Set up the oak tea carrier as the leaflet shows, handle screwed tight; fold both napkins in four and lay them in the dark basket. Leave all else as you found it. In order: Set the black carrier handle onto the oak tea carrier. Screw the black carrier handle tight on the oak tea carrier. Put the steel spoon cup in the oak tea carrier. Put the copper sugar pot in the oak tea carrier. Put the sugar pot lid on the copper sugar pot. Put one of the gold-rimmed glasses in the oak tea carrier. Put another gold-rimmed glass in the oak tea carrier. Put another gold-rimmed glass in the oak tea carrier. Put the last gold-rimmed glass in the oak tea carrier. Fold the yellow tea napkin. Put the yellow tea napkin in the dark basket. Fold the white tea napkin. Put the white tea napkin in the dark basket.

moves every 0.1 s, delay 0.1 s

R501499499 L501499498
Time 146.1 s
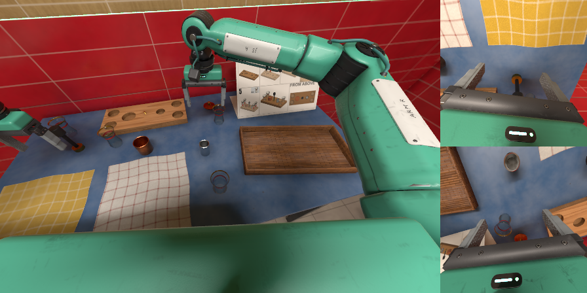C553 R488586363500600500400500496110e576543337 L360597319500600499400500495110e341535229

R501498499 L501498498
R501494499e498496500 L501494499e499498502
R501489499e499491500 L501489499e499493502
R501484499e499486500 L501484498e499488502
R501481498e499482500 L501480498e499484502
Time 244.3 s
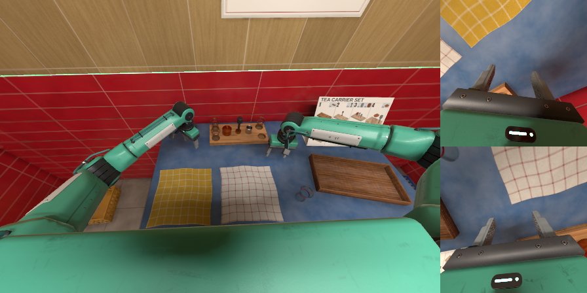C553 R570655354501600500400501509073e641574301 L461659374500600500426500567072e399614307

hold
hold
hold
hold
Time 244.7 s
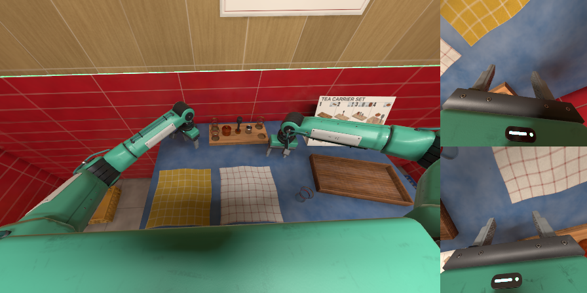C553 R569656353500600500400500509073e640573299 L461660373500600500426500567072e397614305

hold
hold
hold
R500499497500500500512
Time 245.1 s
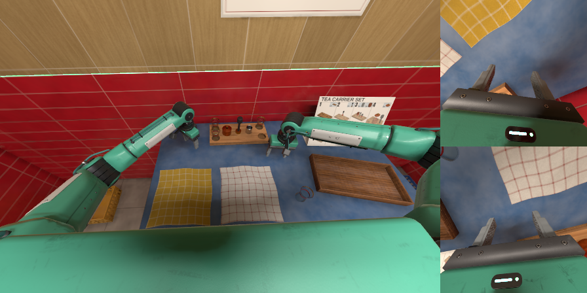C553 R570656353500600500400500509073e640573299 L461660373500600500426500567072e398614305

R505499490
R511500481
R520502471
R526503462
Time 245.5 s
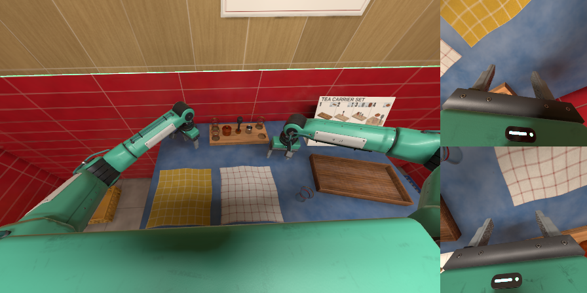C553 R573656348500600500400500509085e645572292 L461660373500600500426500567072e398614305

R529504457
R530503455
R531503454
R530503455
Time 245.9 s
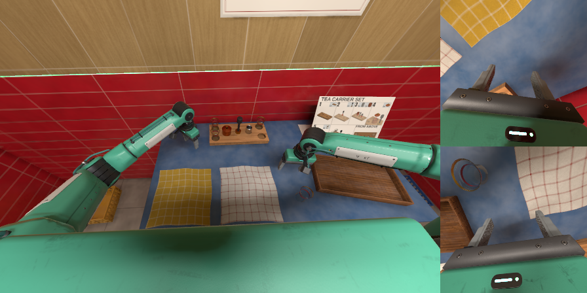C553 R586658330500600500400500509085e655569274 L461660373500600500426500567072e397614305

R529504457
R526504461
R518507472
R510509483
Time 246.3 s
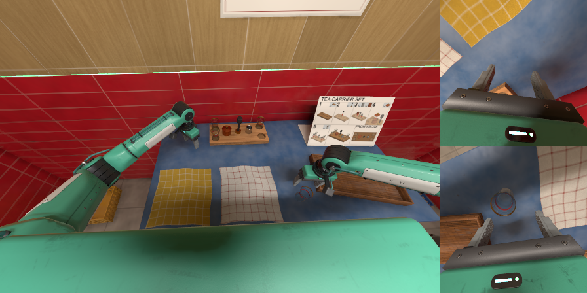C553 R598660313500600500400500509085e660564257 L461660374500600500426500567072e397614306

R504506493
R501501498
hold
hold
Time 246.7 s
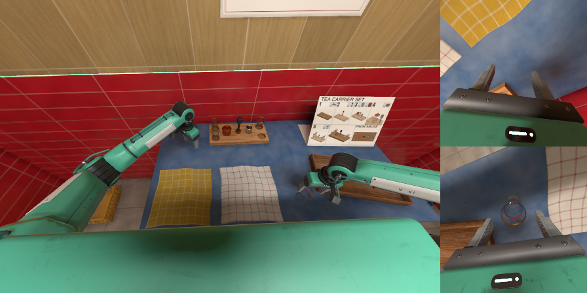C553 R600662310500600500400500509085e660564255 L461660374500600500426500567072e397614305

hold
hold
R498499499
hold
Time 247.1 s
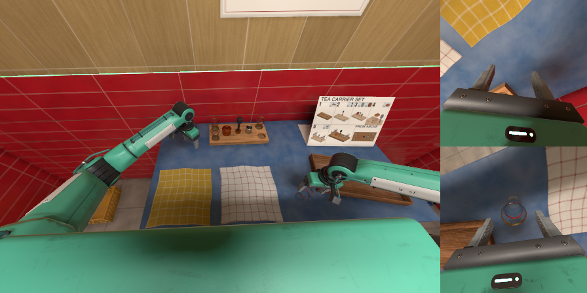C553 R600662310500600500400500509085e660564255 L461660374500600500426500567072e397614306

R498499499
hold
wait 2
R500507500
R501515502
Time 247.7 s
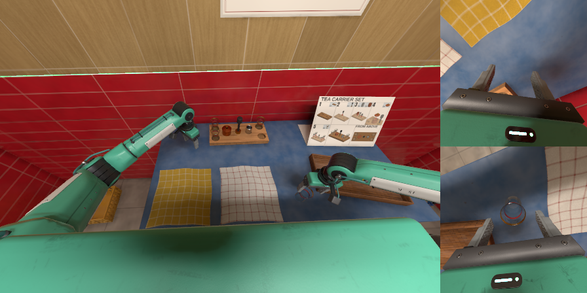C553 R600662310500600500400500509085e660564256 L461660374500600500426500567072e397614306

R501522502500500501500
R500525501
R499523499
R499516499
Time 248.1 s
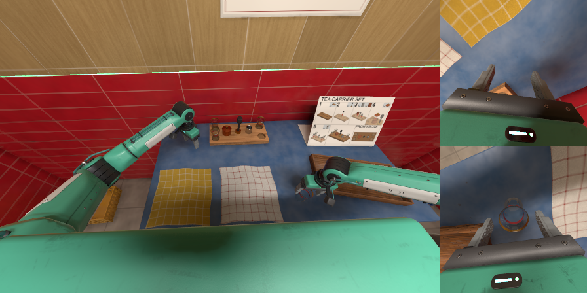C553 R600673311499600500400499509085e659568260 L461660374500600500426500567072e397614306

R499508498
hold
R499499499
hold
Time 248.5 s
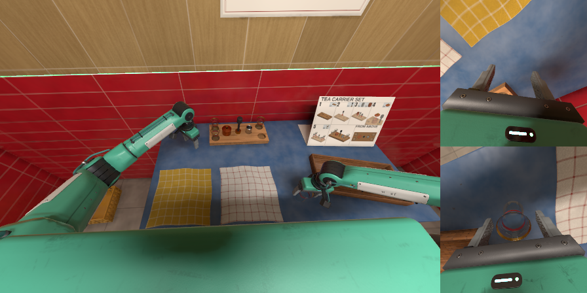C553 R600676311499600500400499509085e659569261 L461660374500600500426500567072e397614306

R499499499500500500460
R499499499500500500460
R499499499500500500460
R499499499500500500460
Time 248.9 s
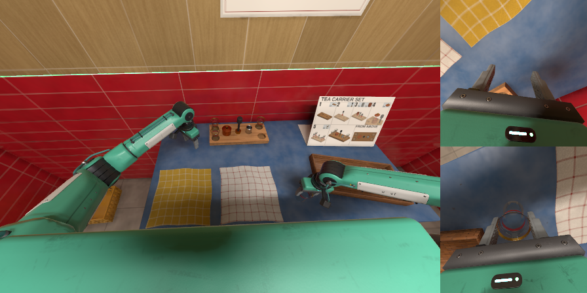C553 R600676311499600500400499509054e659569261 L461660374500600500426500567072e397614306

R499497499500500500490
R499489500500500499490
R498482504500500499490
R492482519500501500500e498498512
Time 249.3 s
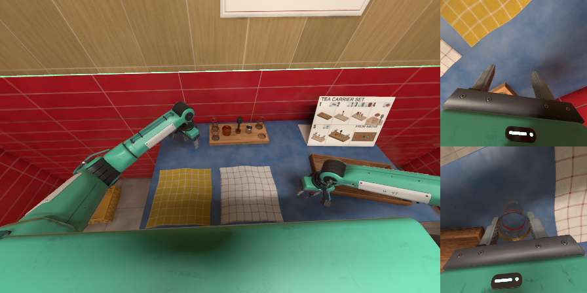C553 R600672312500600500400500509054e659568260 L461660374500600500426500567072e397614306

R487486534e492503529
R483490546500501500500
R482494549500502500500
R482494550501502500500
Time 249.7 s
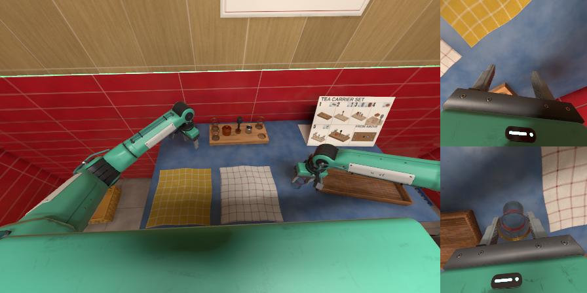C553 R594668330499600499401499511054e655571274 L461660374500600500426500567072e398614305

R482494549501502499500
R482494548501502499500
R482494549501502500500
R483494550501502500500
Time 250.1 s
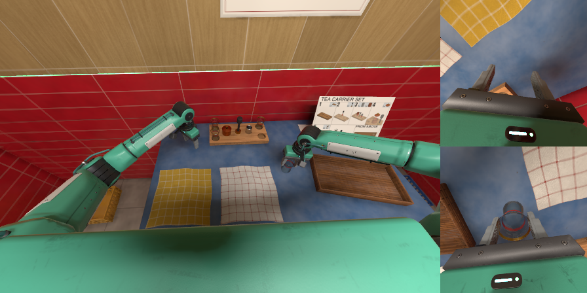C553 R587667351500600500401500514054e646575290 L461660373500600500426500567072e397614305

R482494550500502500500e472504539
R482494549500502500500
R482494549501502499500
R482494549501503499500
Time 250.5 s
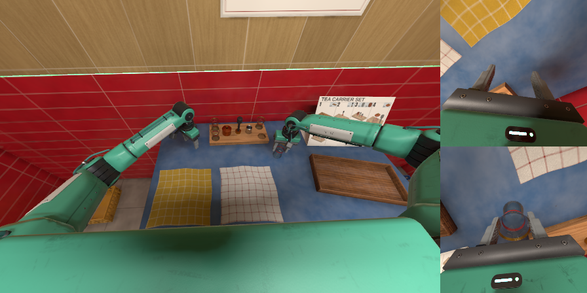C553 R579665373500600499401500517054e634577305 L461660373500600500426500567072e397614305

R482494549
R482494550501502500500
R483494549501502500500
R483495547
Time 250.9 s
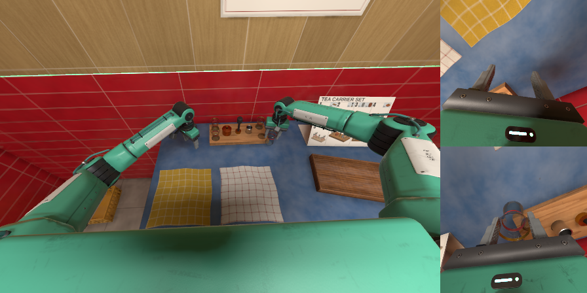C553 R572663394500600499402500520054e618579319 L461660373500600500426500567072e398614305

R485496542501501499500
R490503528501501499500
R495509514
R499508504
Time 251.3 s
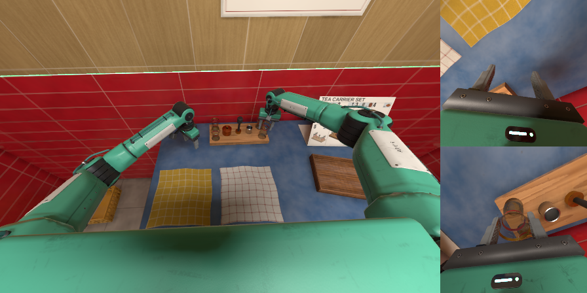C553 R568665408500600499402501522054e604581326 L461660373500600500426500567072e398614305

R500502500501500500500
R501499498
hold
hold
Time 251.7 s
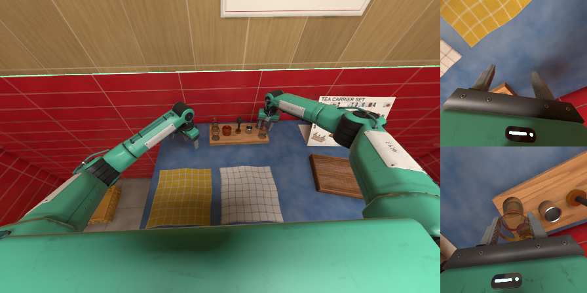C553 R567666408500600500402500522054e603582326 L461660373500600500426500567072e397614305

R500501498
R501503498
R501504498
R501504498
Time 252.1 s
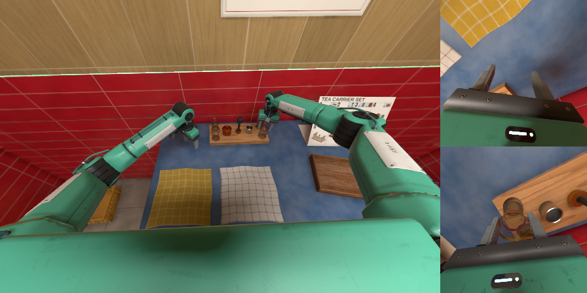C553 R568667408500600500402500522054e603583326 L461660373500600500426500567072e398614305

R500504498
R500504498
R499504498
R499504499
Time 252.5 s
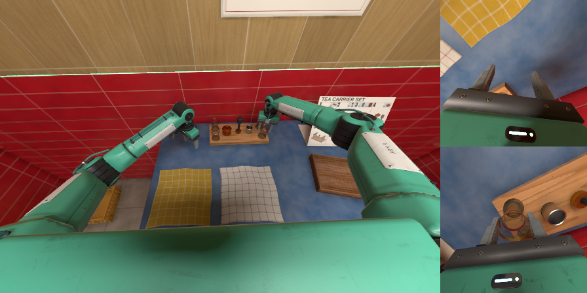C553 R568670408500600500402500522054e602584326 L461660373500600500426500567072e398614305

R499503499
R500503498
R500504498
R500505499
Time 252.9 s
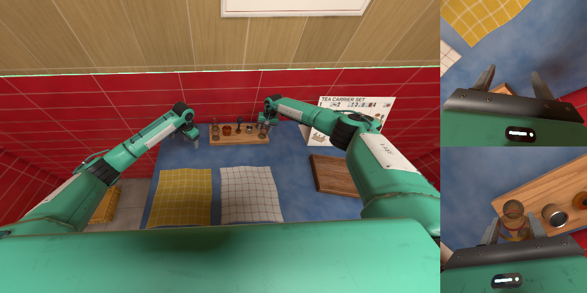C553 R568672408500600500402500522054e602585326 L461660373500600500426500567072e398614305

R499504499
R499504498
R500504498
R500498498
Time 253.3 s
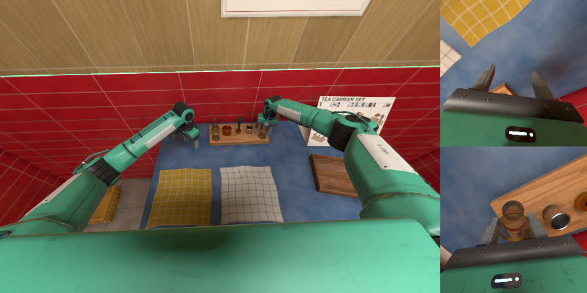C553 R568673408500600500402500522054e601586326 L461660373500600500426500567072e398614305

hold
hold
hold
hold
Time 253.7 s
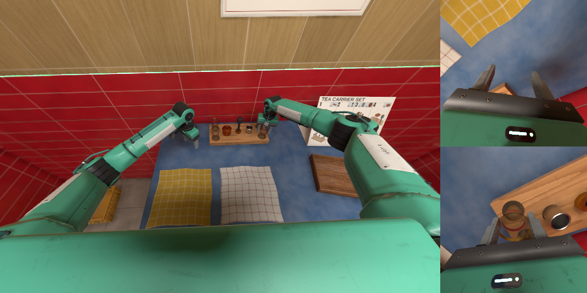C553 R568673408500600500402500522054e601586326 L461660373500600500426500567072e398614305

hold
R500499498500500500519 L495501489500502500460
L491503478500504500460
L485506465500507500471
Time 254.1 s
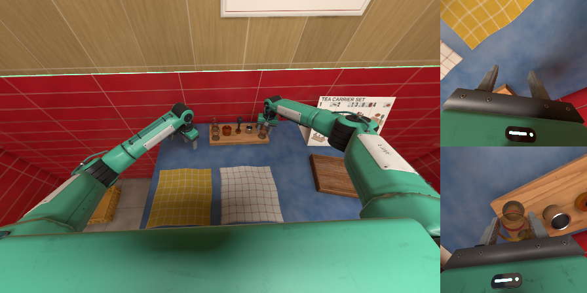C553 R568673407500600500402500522073e601586326 L459660369500600500428500569038e394615302

L482507456500509500500
L479509449500511500500
R499496499 L479509448500512500500
R500488499 L479509448500513500500
